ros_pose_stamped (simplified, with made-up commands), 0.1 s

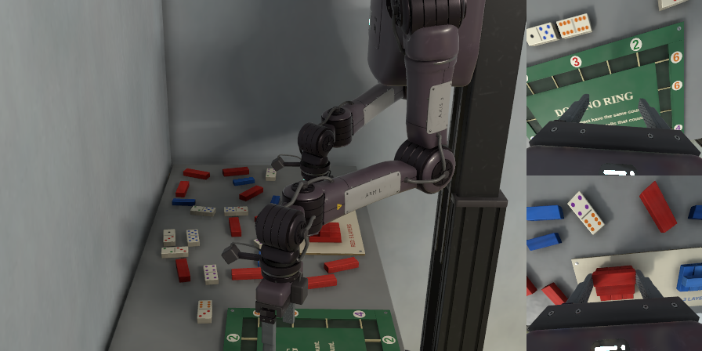R 242 -33 44, 0 0 -100, 0 -100 0, 74. L 322 439 75, 0 0 -100, -34 -94 0, 90. Base. Camera 330 1409 813, 2 -91 -41, -100 -2 0
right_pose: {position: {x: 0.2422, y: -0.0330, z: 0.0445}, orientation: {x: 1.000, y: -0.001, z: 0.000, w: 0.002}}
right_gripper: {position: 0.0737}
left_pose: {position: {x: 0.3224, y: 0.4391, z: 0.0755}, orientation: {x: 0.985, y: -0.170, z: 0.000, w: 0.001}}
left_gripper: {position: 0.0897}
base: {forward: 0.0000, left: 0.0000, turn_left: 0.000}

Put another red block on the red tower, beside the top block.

right_pose: {position: {x: 0.2409, y: -0.0325, z: 0.0381}, orientation: {x: 1.000, y: -0.001, z: 0.000, w: 0.001}}
right_gripper: {position: 0.0639}
left_pose: {position: {x: 0.3225, y: 0.4390, z: 0.0754}, orientation: {x: 0.985, y: -0.170, z: 0.000, w: 0.001}}
